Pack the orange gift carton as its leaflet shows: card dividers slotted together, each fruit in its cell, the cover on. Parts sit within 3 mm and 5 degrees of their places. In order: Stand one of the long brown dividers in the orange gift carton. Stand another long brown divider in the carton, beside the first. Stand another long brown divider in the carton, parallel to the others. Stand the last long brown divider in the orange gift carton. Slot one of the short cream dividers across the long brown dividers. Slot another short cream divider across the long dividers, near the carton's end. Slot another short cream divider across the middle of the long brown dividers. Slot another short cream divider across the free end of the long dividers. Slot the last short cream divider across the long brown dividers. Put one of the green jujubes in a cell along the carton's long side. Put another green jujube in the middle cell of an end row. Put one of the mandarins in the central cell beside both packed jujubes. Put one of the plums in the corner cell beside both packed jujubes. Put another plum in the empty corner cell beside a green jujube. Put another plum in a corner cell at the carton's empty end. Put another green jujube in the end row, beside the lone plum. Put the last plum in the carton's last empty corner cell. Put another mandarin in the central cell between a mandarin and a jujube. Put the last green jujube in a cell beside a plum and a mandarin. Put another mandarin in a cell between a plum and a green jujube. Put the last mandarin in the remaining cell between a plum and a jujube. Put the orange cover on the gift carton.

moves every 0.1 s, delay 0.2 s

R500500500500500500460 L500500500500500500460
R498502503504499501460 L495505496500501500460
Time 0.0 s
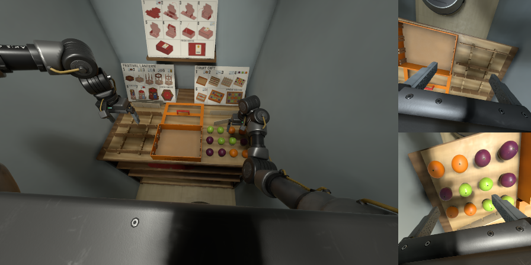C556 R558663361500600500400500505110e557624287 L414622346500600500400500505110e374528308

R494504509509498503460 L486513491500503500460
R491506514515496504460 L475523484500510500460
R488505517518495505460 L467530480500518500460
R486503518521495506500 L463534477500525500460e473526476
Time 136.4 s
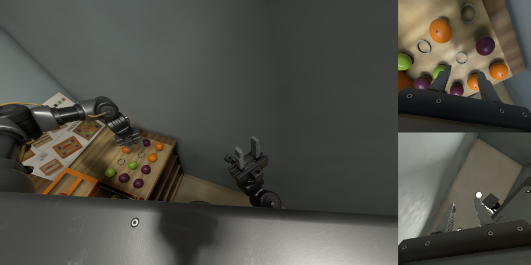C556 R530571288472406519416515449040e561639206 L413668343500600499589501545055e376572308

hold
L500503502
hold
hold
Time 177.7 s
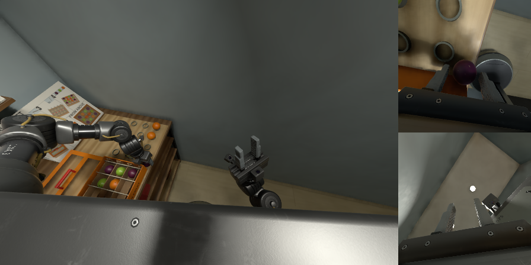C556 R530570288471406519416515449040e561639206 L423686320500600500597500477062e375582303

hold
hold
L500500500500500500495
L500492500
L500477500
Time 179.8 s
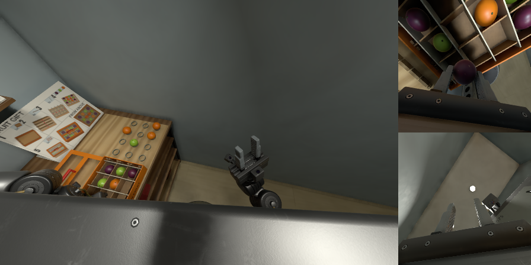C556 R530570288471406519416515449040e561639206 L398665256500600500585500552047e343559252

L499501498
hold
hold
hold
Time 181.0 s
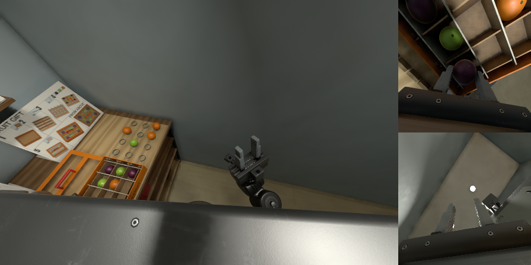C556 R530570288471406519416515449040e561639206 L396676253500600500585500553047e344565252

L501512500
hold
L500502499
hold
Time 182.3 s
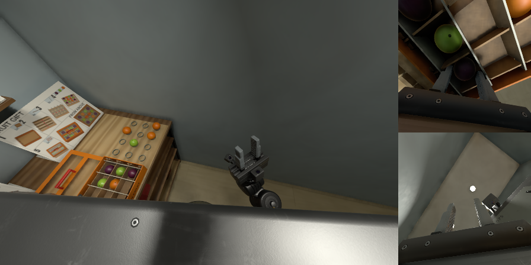C556 R530570288471406519416515449040e561639206 L396681252500600500585500553050e344568254

L500486500500500500496
L501472503
L505463517
L509466534
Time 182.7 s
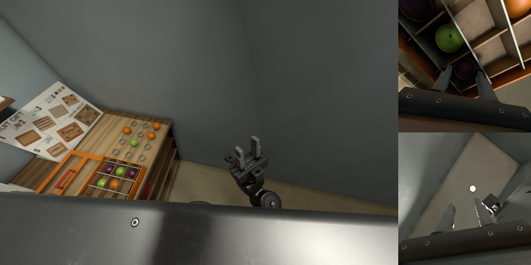C556 R530570288471406519416515449040e561639206 L396676252500600500585500553049e344565252

L511476551e507502535
L511489561e513510549
L512497568e518513555
L513500568e520511553
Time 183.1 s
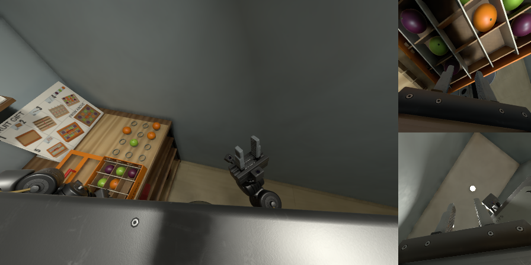C556 R530570288472406519416515449040e561639206 L400666272501600500585499553046e345563262

L515500567
L515500566
L515499566
L515500567
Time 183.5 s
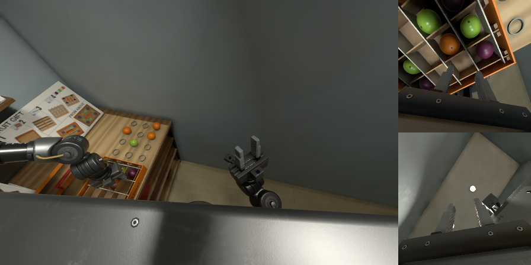C556 R530570288472406519416515449040e561639206 L406666298500600500585500553046e353567281

L514500567
L514500566e529500539
L514499565e531499538
L515499565e534498538
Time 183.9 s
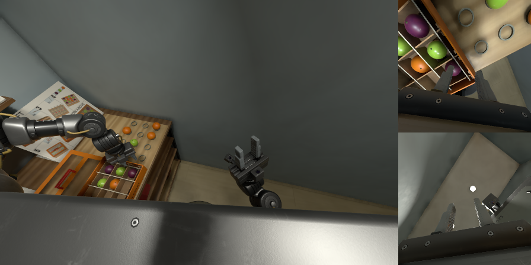C556 R530570288471406519416515449040e561639206 L411667320500600500585500553046e363568296

L515500565
L514500566
L514502564
L513503562
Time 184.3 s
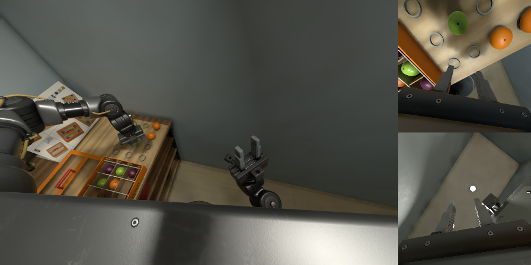C556 R530570288472406519416515449040e561639206 L417667349500600499585500553046e377568310

L511508549
L507511534
L503510516
hold
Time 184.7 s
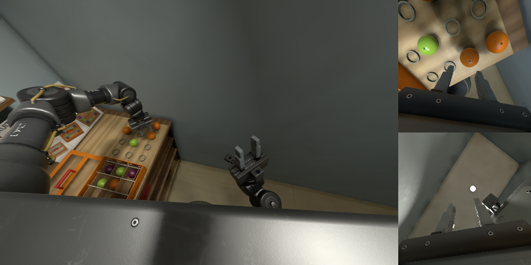C556 R530570288472406519416515449040e560639206 L420670366500600499585500553046e393570320

L499501500
hold
hold
L500510500500500500522
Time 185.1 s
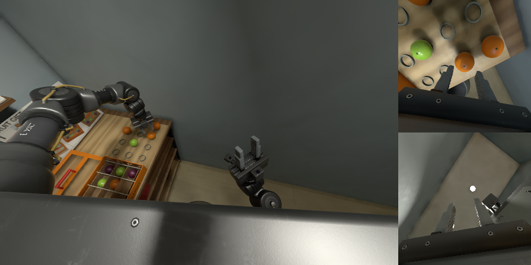C556 R530570288471406519416515449040e561639206 L421670367500600500585500553046e395571321

L500520500
L500527499
L500527500
L500524500
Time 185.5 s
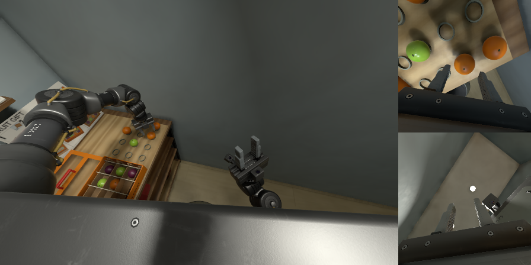C556 R530570288471406519416515449040e561639206 L421676367500600500585500553068e397575321

L500521500
L500512500
L500505500
hold
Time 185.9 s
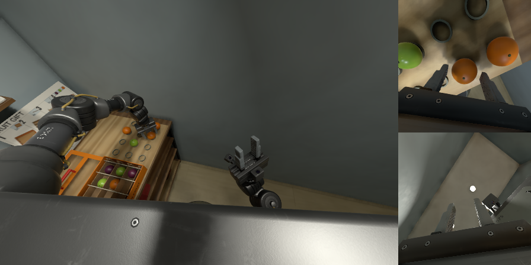C556 R530570288471406519416515449040e561639206 L420685367500600500585500553068e401580321

hold
L500500500500500500477
hold
hold
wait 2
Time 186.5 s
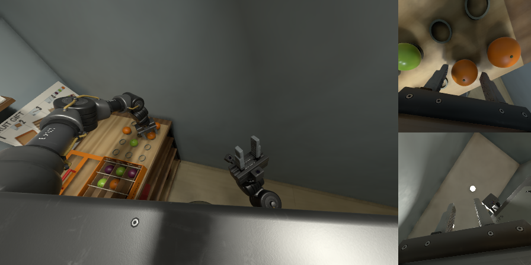C556 R530570288471406519416515449040e561639206 L420685367500600500585500553057e401580321

hold
L500492500
L500478500
L499462496500500500490
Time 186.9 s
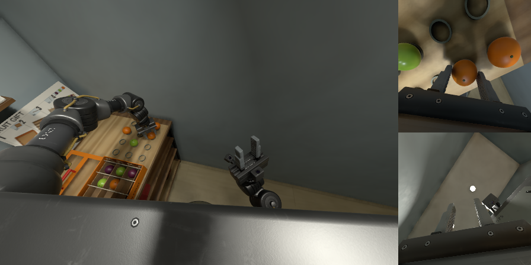C556 R530570288471406519416515449040e561639206 L421684367500600500585500553053e401580321

L495451488
L489454474e459469487
L482469456e452477477
L477486442
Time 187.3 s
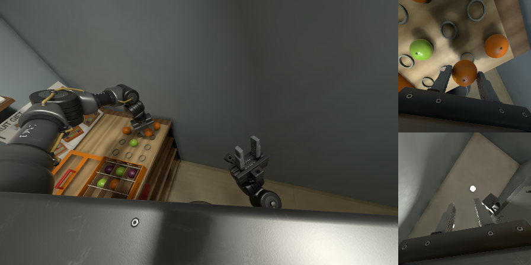C556 R530570288471406519416515449040e561639206 L418666361500600500585500553052e389570318

L474496436
L474499436
L475500435
L475499435
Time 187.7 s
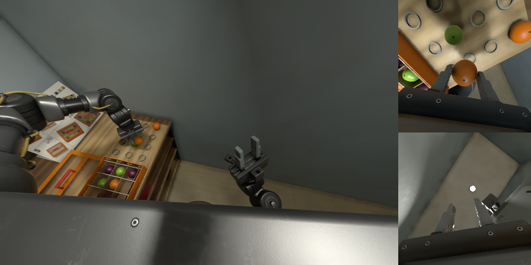C556 R530570288471406519416515449040e561639206 L409664337500600500585500553052e370567304

L475500436
L475500437
L475500436
L475500437
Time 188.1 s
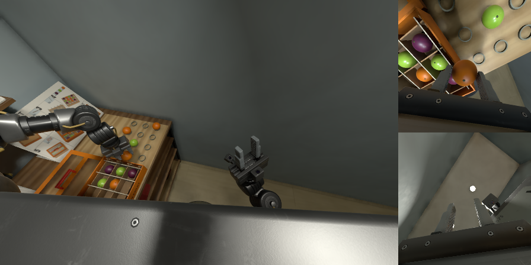C556 R530570288471406519416515449040e561639206 L400664315500600500585500553052e356565286

L475500437
L475500437
L476500438
L479502445
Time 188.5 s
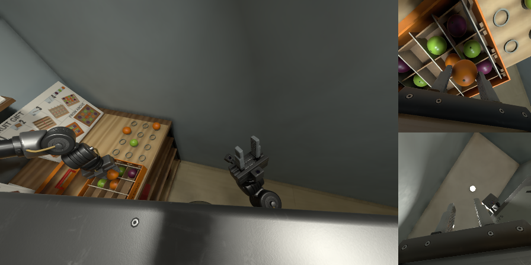C556 R530570288471406519416515449040e561639206 L390664291500600500585500553052e346561265

L484505457
L490505473
L495503488
hold
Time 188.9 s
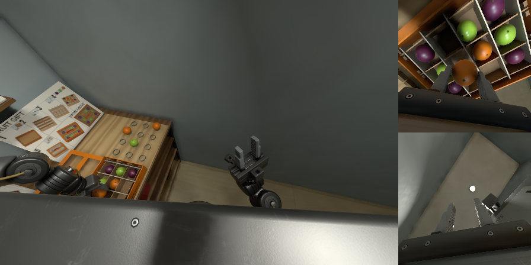C556 R530570288471406519416515449040e561639206 L384666274500600500585500553052e342555251

hold
hold
L500509500
L500518501
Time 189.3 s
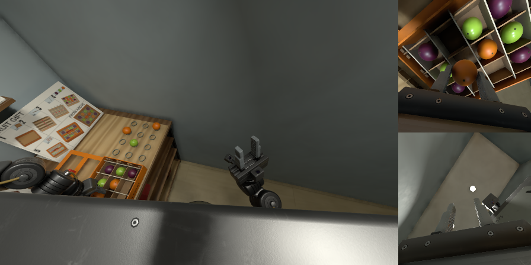C556 R530570288471406519416515449040e561639206 L383666273500600500585500553052e342555250

L501524500
L501523501
L500519500
L500515499
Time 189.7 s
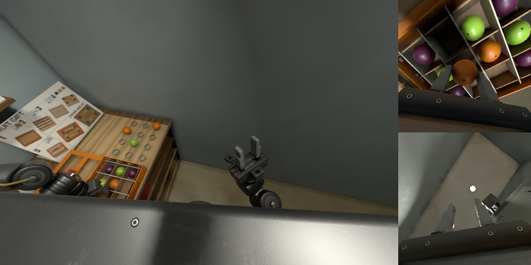C556 R530570288471406519416515449040e561639206 L384674273500600499585500553052e343559254

L500509499
hold
hold
hold
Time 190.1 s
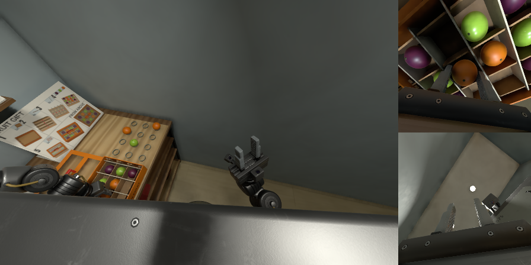C556 R530570288471406519416515449040e561639206 L383678273500600500585500553052e344562256

hold
L500500500500500501510
L500500500500500501503
L500498500
L500486501500500500500
L501474505
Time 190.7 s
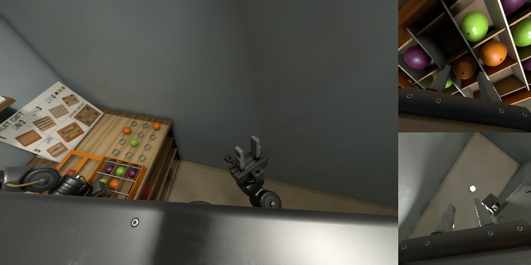C556 R530570288471406519416515449040e561639206 L383678273500600500585500553055e343562256

L503469523
L507474543e503497521
L509484559
L510493567
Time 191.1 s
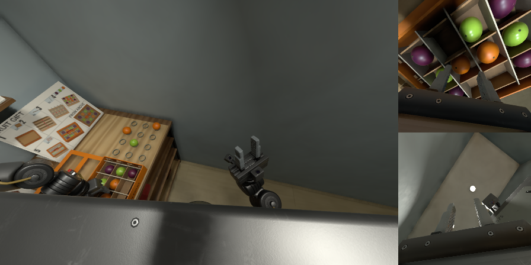C556 R530570288471406519416515449040e561639206 L384669278500600500585500553055e343559257

L510500567
L510500568
L510500567
L510499566e525507547
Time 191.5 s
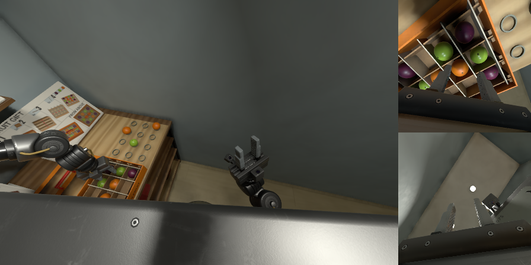C556 R530570288471406519416515449040e561639206 L388667303500600499585500553055e349562274

L510500567e528503548
L510500567
L510502566
L510504561
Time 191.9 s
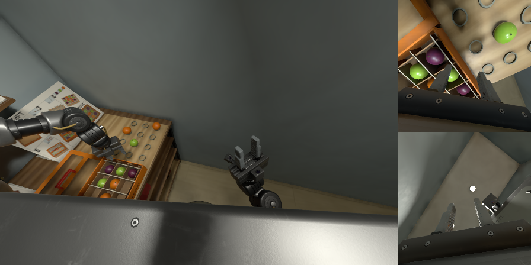C556 R530570288472406519416515449040e561639206 L392667332500600499585500553055e360564293

L508508549
L505511533
L502509516
L500504506
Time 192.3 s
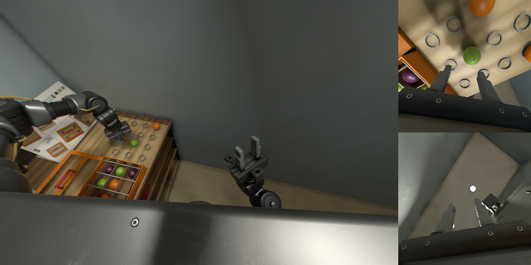C556 R530570288472406519416515449040e561639206 L395669351500600499585500553055e372568306

hold
hold
hold
L500510499500500500509
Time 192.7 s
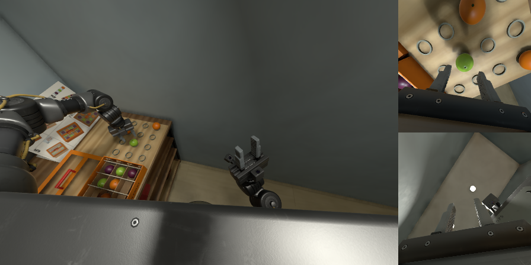C556 R530570288471406519416515449040e561639206 L395670354500600500585500553055e374569307

L500520499
L500527499
L500527500
L500525499
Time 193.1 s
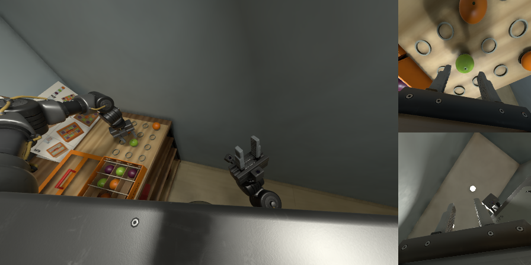C556 R530570288471406519416515449040e561639206 L395676353500600499585500553064e375572308

L500521499
L500512500
hold
L500500500
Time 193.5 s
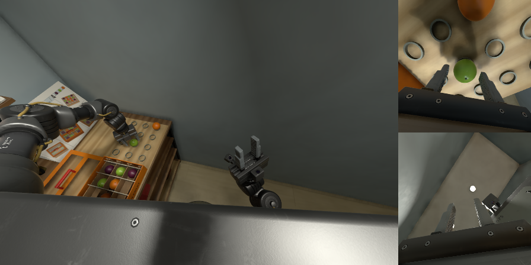C556 R530570288471406519416515449040e561639206 L395684353500600499585500553064e379577308

hold
hold
L500500500500500500479
hold
hold
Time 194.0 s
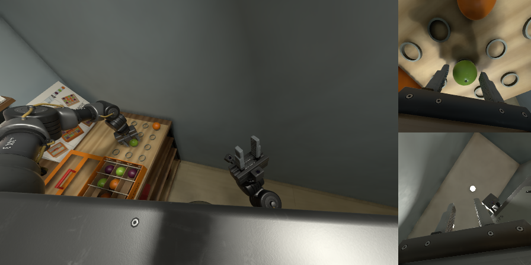C556 R530570288471406519416515449040e561639206 L395685353500600500585500553064e378578308

hold
hold
hold
L500492500500500500493
L500479500500500500504
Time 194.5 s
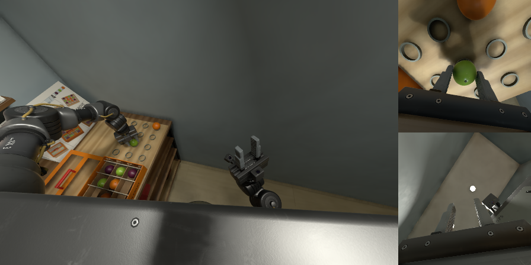C556 R530570288471406519416515449040e561639206 L395685353500600500585500553048e379578308

L500463497
L501452490
L502454476e471470481
L503468457e468478473
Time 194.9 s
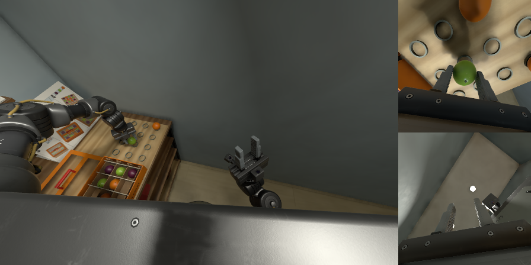C556 R530570288471406519416515449040e561639206 L395673352500600500585500553048e373570306

L503484441e467487466
L503494433e469494463
L504498433
L505500433
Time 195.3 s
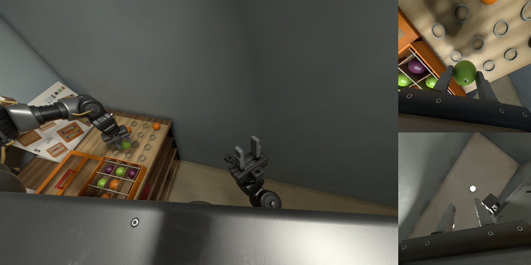C556 R530570288471406519416515449040e561639206 L396664333499600500585500553048e361564294

L505500434
L504500434
L504500433
L504500433
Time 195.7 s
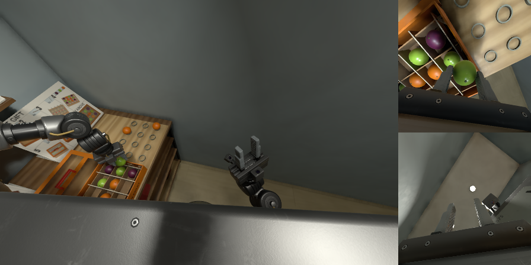C556 R530570288471406519416515449040e561639206 L398664307500600500585500553048e352564281

L504500435
L504501436
L504502444
L503505457
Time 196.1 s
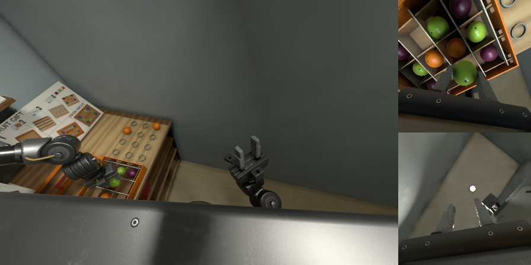C556 R530570288471406519416515449040e561639206 L399664281500600500585500553048e347564268

L501505473
hold
L500501497
hold
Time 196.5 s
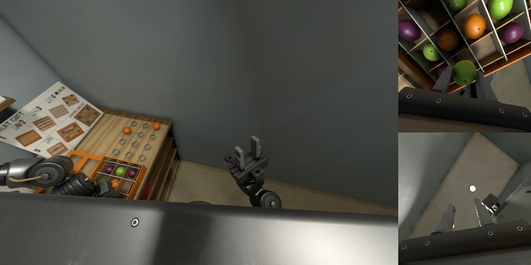C556 R530570288471406519416515449040e561639206 L400666269500600500585500553048e345565262

hold
L501509500e501502506
L501518500
L501524501
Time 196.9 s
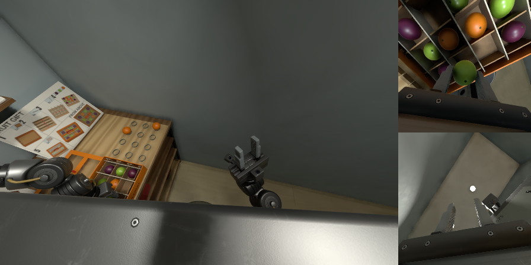C556 R530570288471406519416515449040e561639206 L400667269500600499585500553048e345565263

L500524500
L500522500
L500518499501500500500
L501514500
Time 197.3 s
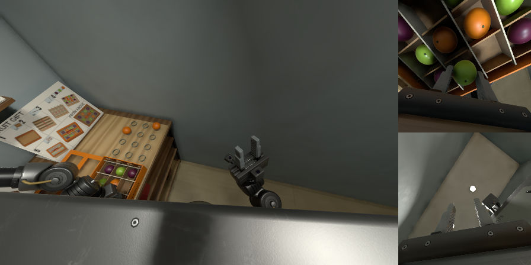C556 R530570288471406519416515449040e561639206 L400676269500600499585501553048e347569265

L500511500
L500507500
hold
hold
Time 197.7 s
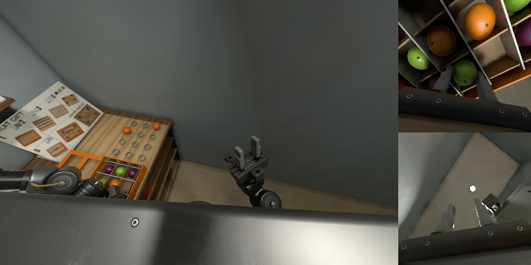C556 R530570288471406519416515449040e561639206 L400681269500600500585500553048e348572266

L500499500
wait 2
L500500500500500500510
L500500500500500500503
hold
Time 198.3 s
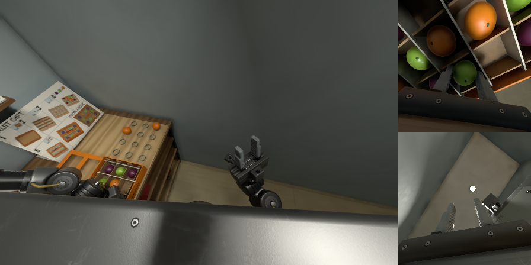C556 R530570288471406519416515449040e561639206 L400681269500600500585500553048e348572266

hold
hold
hold
hold
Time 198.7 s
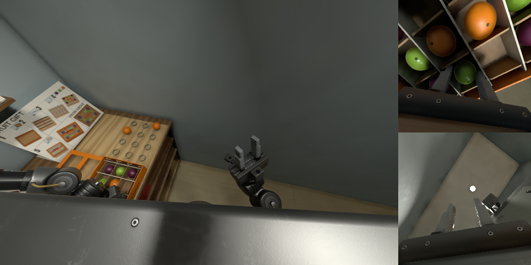C556 R530570288471406519416515449040e561639206 L400681269500600500585500553051e348572266

hold
L501485500500500500494
L500471503
L497463518
